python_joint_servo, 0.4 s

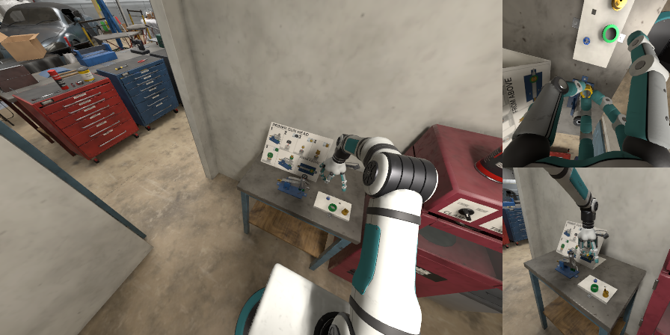R joints -10 50 73 0 57 -131, 710 117 200, 0 0 -100, -78 63 0, 14, tips 0 -16 147, 90 -29 145, 9 12 147, -8 11 147, -90 -29 145. Torso joints 828. Base. Camera 13 224 922, 59 31 -74, 46 -89 0
arm.servo_j([-0.177, 0.878, 1.268, 0.003, 0.991, -2.287])
arm.gripper.move(0.014)
arm.move_thumb(0.000, -0.016, 0.147)
arm.move_index(0.090, -0.029, 0.145)
arm.move_middle(0.009, 0.012, 0.147)
arm.move_ring(-0.008, 0.011, 0.147)
arm.move_little(-0.090, -0.029, 0.145)
torso.move(0.828)
base.move(0.000, 0.000, 0.000)

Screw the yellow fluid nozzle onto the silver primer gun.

arm.servo_j([-0.314, 0.889, 1.198, 0.002, 1.051, -2.782])
arm.gripper.move(0.000)
arm.move_thumb(0.000, -0.006, 0.142)
arm.move_middle(0.004, 0.004, 0.143)
arm.move_ring(-0.004, 0.006, 0.143)
